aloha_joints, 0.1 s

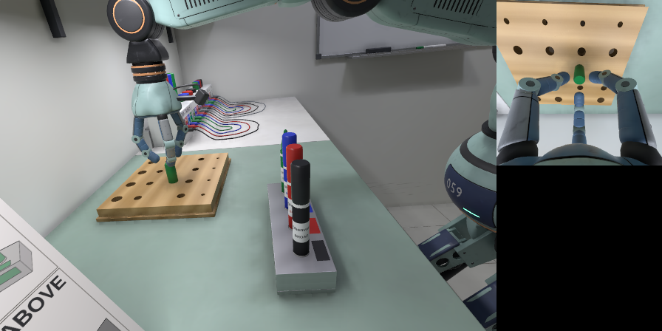R joints -1 57 32 -1 80 -58, 676 15 87, 2 0 -100, 50 86 1, 35, tips 0 -25 146, 22 13 147, -22 13 146. Torso joints 202. Base. Camera 475 514 277, 6 -91 -41, -100 -3 -9
[-0.024, 0.995, 0.553, -0.009, 1.390, -1.018, 0.25, 0.000, -0.025, 0.146, 0.022, 0.013, 0.147, -0.022, 0.013, 0.146, 0.202, 0.000, 0.000, 0.000]

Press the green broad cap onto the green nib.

[-0.023, 0.990, 0.593, -0.007, 1.349, -1.019, 0.19, 0.000, -0.021, 0.146, 0.017, 0.011, 0.147, -0.018, 0.011, 0.146, 0.202, 0.000, 0.000, 0.000]
